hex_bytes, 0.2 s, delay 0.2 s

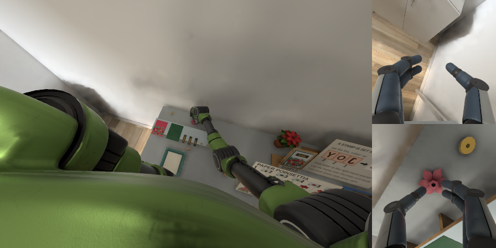R 73 914 468, 2 100 -3, 49 -4 -87, 29, tips 0 -24 145, 12 22 146, -12 23 147. L -556 751 304, -56 73 39, 1 -47 88, 46, tips 0 32 146, 12 -31 147, -12 -31 147. Base. Camera 953, 0 90 43, 100 0 0

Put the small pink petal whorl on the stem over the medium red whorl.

80C7F1861800800800C53800800800800800800800800800800800800800800800A08800800800800800800800800800800800800
